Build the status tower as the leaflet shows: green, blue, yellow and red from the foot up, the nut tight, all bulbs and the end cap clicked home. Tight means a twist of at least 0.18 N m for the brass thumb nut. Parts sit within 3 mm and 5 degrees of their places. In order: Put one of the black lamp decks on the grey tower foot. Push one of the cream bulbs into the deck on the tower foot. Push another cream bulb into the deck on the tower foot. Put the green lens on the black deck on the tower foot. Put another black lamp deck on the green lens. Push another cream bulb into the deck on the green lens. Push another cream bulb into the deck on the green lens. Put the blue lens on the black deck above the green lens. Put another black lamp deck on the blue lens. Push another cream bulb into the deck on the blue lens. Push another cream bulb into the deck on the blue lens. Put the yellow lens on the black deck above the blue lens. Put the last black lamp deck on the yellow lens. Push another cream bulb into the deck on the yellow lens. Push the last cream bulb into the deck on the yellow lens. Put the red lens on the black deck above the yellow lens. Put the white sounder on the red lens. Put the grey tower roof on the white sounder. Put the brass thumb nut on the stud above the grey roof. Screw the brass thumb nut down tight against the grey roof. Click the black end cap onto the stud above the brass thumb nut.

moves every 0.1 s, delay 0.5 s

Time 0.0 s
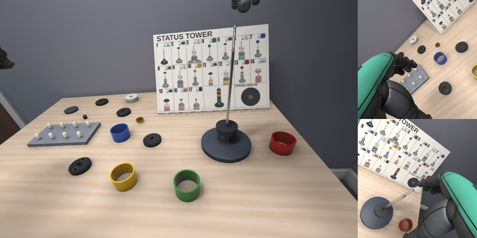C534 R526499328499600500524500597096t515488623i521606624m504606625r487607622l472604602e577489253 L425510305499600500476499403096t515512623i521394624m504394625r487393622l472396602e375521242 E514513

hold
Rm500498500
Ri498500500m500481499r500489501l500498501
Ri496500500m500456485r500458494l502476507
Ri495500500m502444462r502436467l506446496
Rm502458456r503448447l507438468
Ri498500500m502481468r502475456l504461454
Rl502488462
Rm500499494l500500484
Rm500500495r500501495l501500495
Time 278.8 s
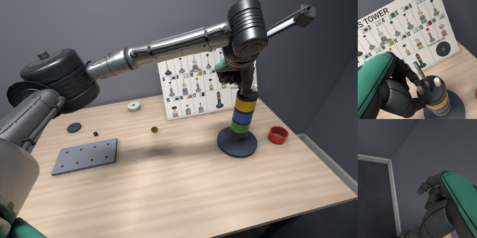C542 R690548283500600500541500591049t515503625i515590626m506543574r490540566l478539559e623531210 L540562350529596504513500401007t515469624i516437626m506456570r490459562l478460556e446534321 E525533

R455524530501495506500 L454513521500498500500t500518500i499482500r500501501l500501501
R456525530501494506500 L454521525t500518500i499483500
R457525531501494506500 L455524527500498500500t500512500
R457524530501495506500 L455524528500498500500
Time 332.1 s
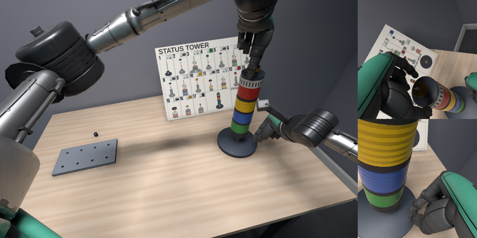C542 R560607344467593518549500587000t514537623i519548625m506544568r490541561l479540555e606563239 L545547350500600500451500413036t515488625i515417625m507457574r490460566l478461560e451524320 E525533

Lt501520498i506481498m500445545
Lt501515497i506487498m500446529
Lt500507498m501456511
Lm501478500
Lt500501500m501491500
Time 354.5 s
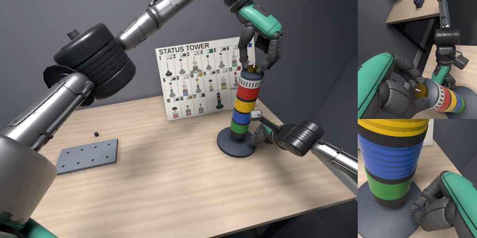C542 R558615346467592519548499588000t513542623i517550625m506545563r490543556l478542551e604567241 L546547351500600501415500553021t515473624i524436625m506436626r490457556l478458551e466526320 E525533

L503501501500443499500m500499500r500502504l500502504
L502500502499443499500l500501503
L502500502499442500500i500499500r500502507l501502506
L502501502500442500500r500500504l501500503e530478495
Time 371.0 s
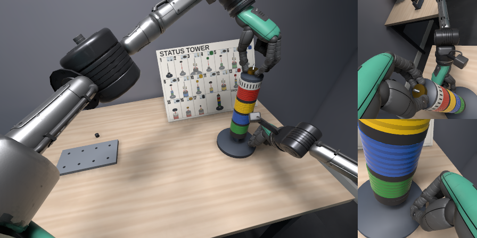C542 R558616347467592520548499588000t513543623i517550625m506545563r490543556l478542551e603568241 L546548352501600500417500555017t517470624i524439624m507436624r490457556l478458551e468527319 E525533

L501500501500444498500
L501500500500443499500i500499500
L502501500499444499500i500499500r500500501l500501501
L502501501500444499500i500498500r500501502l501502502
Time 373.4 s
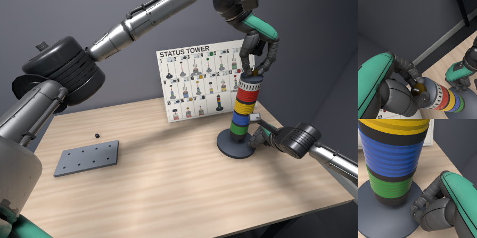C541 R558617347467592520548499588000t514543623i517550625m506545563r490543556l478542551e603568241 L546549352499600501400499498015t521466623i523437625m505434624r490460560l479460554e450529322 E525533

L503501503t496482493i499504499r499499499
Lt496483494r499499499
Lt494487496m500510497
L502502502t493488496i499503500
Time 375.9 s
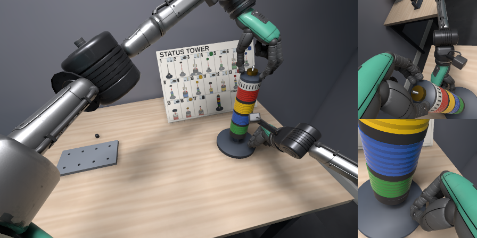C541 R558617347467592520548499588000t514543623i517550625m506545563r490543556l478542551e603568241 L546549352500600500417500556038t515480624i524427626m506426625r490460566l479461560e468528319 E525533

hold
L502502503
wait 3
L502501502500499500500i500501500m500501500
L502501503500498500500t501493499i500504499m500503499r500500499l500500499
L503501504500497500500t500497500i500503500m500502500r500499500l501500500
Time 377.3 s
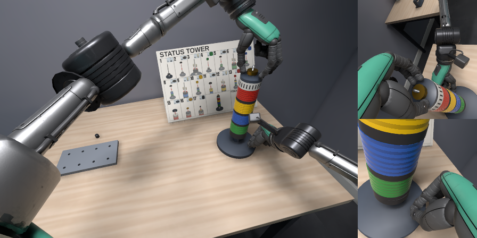C541 R558617347467592520548499588000t514543623i517550625m506545563r490543556l478542551e603568241 L546549353500600501416500554031t515476624i524429625m506428625r490460566l479461559e468528319 E525533

L502501501500455499500t500498500i500502500m500502500
L502501501500472499500t500495500i500504500m500505500
Li500504500m500505500
L502501502499501500500t500501500i500504500m500505500
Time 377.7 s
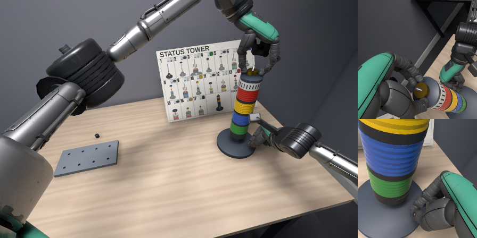C541 R558617347467592520548499588000t514543623i517550625m506545563r490543556l478542551e603568241 L547549354500600500401499515028t515474624i523431625m506430625r490460566l478461559e457531321 E525533

L502501502499507500500i500504500m500504500
L502501502500522501500t500499500i500502500m500501500
L501501502500536501500t501490498i500502499m500502499r500500499
L501502502500545501500t502478494i499506497m499507496r500500497l501500498
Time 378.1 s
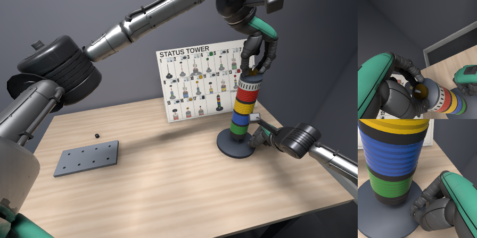C541 R558617347467592520548499588000t514543623i517550625m506545563r490543556l478542551e603568241 L547550354500600501409500459028t515475624i524432625m506432625r490460566l478461559e448528322 E525533

L501502502499547500500t503468489i498511496m499513494
L502502501499548500500t502470489i498513496m499514494r500500497l501500497
L502501501500546501500i498514495r500500497
L502501500500531501500t497473490i499516495l501500498
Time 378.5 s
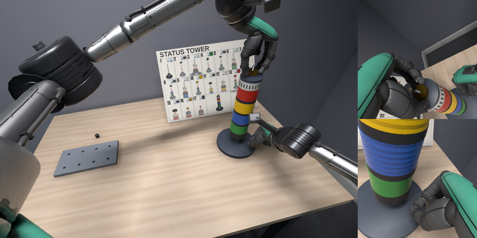C541 R558617347467592520548499588000t514543623i517550625m506545563r490543556l478542551e603568241 L547549354500600500405500469024t515476625i524437625m506437625r490460566l478461559e449529322 E525533

Lt494474491m501511495r500500497l500500498
Lt491476491i498514495m501510495l500500498
Lt490478492i498511496m501509496r500500497l500500498
Lt489480493m501508497r500499497l500499498
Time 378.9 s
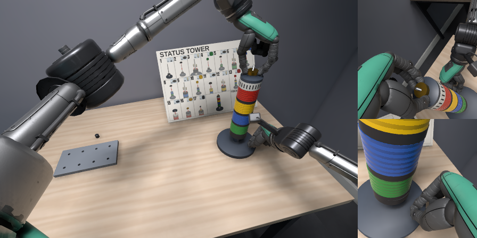C541 R558617347467592520548499588000t514543623i517550625m506545563r490543556l478542551e603568241 L547549354501600500405500532019t520471624i523436625m505438625r490460563l479461557e461530321 E525533

L501501500500503501500t488482494i498510497m501507497l500499498
L501501500500507501500i498509497
L501501501500511501500t489483494r499499499l500499499
L501501501500512501500t489483494l500499499
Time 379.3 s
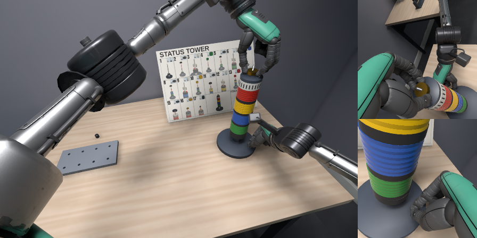C541 R558617347467592520548499588000t514543623i517550625m506545563r490543556l478542551e603568241 L547549354501600500417501556017t523471624i524437625m505439625r490460560l479460554e471528318 E525533

L501501501499510501500
Lt488482493m501509496r500498499
hold
Lt500483495i499510497
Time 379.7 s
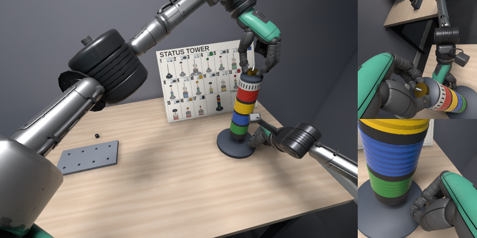C541 R558617347467592520548499588000t514543623i517550625m506545563r490543556l478542551e603568241 L547549354501600500419500559019t520471624i523437625m505438625r490459557l479460552e472527318 E525533

Lt504484496
Lt513484496m500509496
Lt513486497i499509498
L500501501500500500500t512487497i499508498m500507497
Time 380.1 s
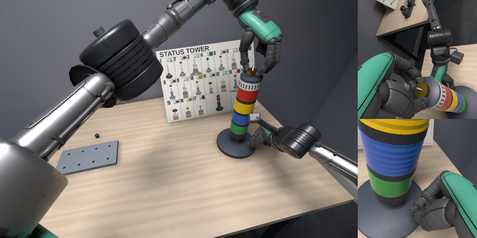C541 R558617347467592520548499588000t514542623i517550625m506545563r490543556l478542551e603568241 L547549354501600500427501568017t510470623i523437625m505439625r490458556l478459551e479524315 E525533

hold
hold
Lt510487496i499509498m500506498
hold
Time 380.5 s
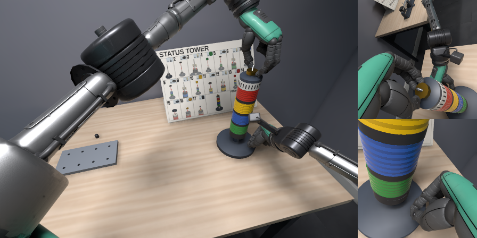C541 R558617347466592520548499588000t514542623i517550625m506545563r490543556l478542551e603568241 L547549354500600500427501569010t504464621i523438624m506440624r490457556l478459551e479524315 E525533

Lt510491498i499506498m500501500r500501501l500500501
Lt508503501i499497500m500490502r500502504l501501503
Lt507513502i500490500m500483502r500501506l501502507
Lt507515502i500489500m500482502r500502508
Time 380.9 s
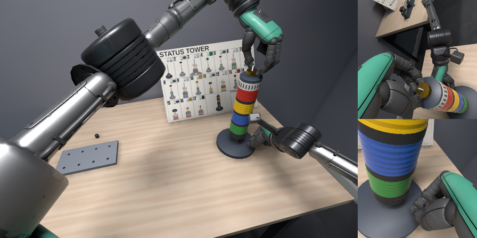C541 R558617347466592520548499588000t513544622i517549625m506545563r489543556l478542551e603568241 L548549354501600500427501569007t506463622i524439625m506444623r490457556l478458551e479524315 E525533

Lt509515502i500491500
Lt506508501i499497500l500500502
Lt502502500m500499500r500500502l500500502
hold
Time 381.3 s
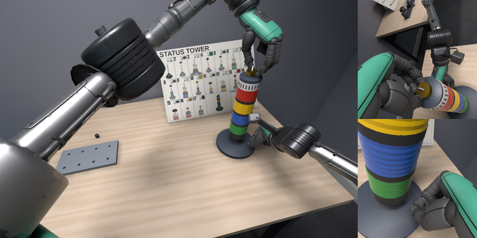C541 R558617347466592520548499588000t513544622i517549625m506545563r489543556l478542551e603568241 L548549354501600500427501569009t506465622i524437625m506444623r490458557l478459552e480524315 E525533

L501501502500499500500t499498500
L500501502500496501500
L500501503500485501500
L501501503500472500500
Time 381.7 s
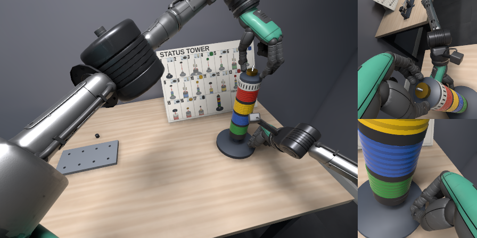C541 R558617347467592520548499588000t512544622i517549625m506545563r489543556l478542551e603568241 L547549354501600500427501569039t516481625i524426625m506426625r490460565l479461558e479524315 E525533

L501500502500462499500
L501499502500456499500
L502499502500452499500e456506506
L503499502499450498500
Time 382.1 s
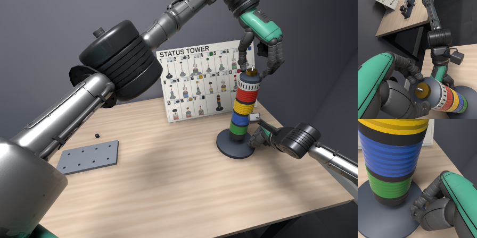C541 R558617347467592520548499588000t512544622i517549625m506545563r489543556l478542551e603568241 L547549354500600500426500567038t516480624i523427625m506426625r490460566l479461560e478524316 E525533

L502499502499455498500
L502500502499473499500
L502501502500490500500
hold
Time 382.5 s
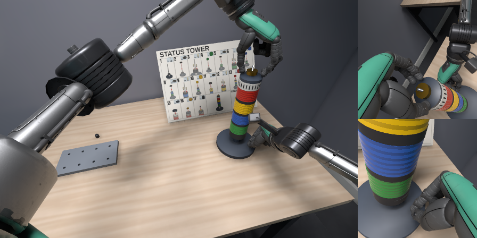C541 R558617347467592520548499588000t512544622i517549625m506545563r489543556l478542551e603568241 L547549354499600501403499526038t515480625i523427625m506426625r490460566l479461560e461531321 E525533

L502501501500500500500
hold
Li500501500m500501500
L501502501t500497499
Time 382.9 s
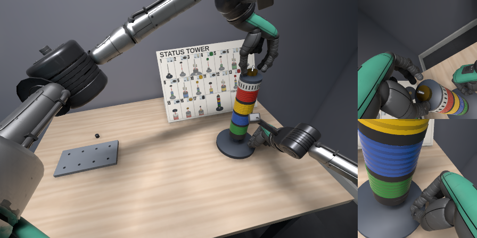C541 R558617347467592520548499588000t512544622i517549625m506545563r489543556l478542551e603568241 L547548354500600500405500469038t515480625i523427625m506426625r490460566l479461560e451531322 E525533

L500502500t500492498i500503499m500503499r500500499l500500499
L499503500t501485497i500506499m500506499r500500497l500500497
L498502500t502479495i499509498m500509497
L499502500t502481495i499508499r500500497l501500497
Lt500504501i501497501m500497501r500500499l501500500
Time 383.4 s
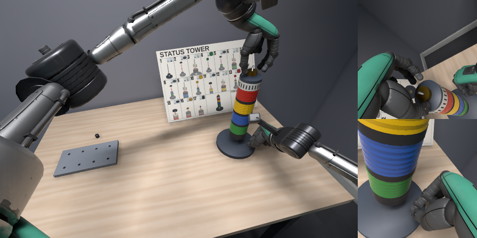C541 R558617347467592520548499588000t512544622i517549625m506545563r489543556l478542551e603568241 L547548354500600500405500468038t515480625i523427625m506427625r490460566l479461560e451531322 E525533

Lt499507502m500495503r500500502l500500502
Lt499505502r500500504l500500503
Lt501489498i499505499m500504499r500500501l500500501
Lt502475492i498512497m500512496r500500497l500500498
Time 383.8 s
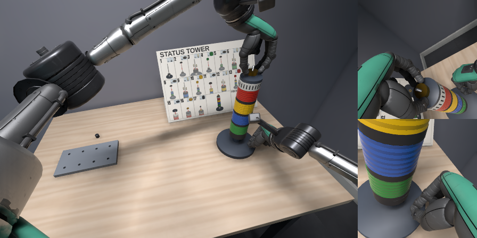C541 R558617347467592520548499588000t512544622i517549625m506545563r489543556l478542551e603568241 L546549353500600500405500468022t516471623i523434624m506434623r490460563l479461557e449531322 E525533

Lt500499500i500502500m500503500r500500501l500500501
Lt500501500i501497501m500497501r500500502
Lt500490498i500503500m500503500r500500501l500500501
Lt502476492i499509497m500509496r500500497l500500497
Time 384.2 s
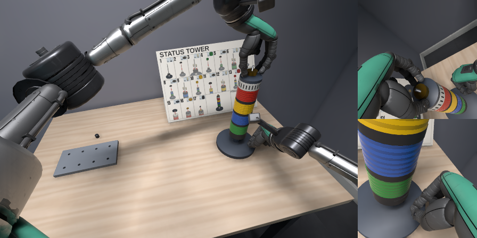C541 R558617347467592520548499588000t512544622i517549625m506545563r489543556l478542551e603568241 L546549353500600500405500468031t515476625i524431625m506430626r490460565l479461559e449531322 E525533

Lt503469489i498513496m499513495r500500497l501500497
Lr500500497
L503501502500504500500t503471488i498512496m499512495r500500497l501499498
L503501503500509500500l501500498
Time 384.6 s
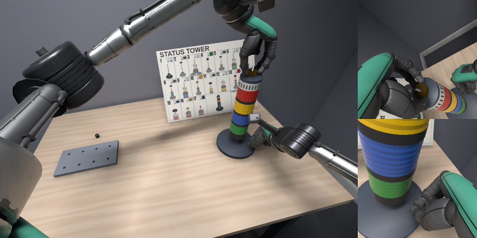C541 R558617347467592520548499588000t512544622i517549625m506545563r489543556l478542551e603568241 L546549353500600500405500468024t515473624i524433625m506433625r490460566l479461560e449531322 E525533

L503501503500512500500t502471488r500500497l500500498
L503501503499514500500r500500497l500500498
L503501502500514500500
L503501502500514500500t499471488r500499498l500499498
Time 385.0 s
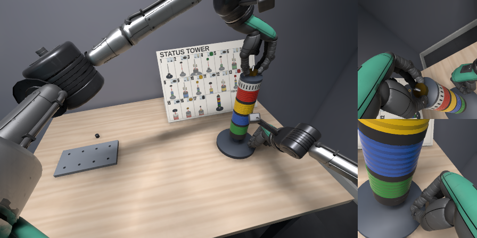C541 R558617347467592520548499588000t512544622i517549625m506545563r489543556l478542551e603568241 L546549353500600500405500468018t516470624i523436624m505436624r490460562l479461557e449531322 E525533

L503501502500514500500e507498500
L503501502500515500500
L503501502500515500500t496471488i499513496m501509496r499499499l500499499
L503501502500514500500
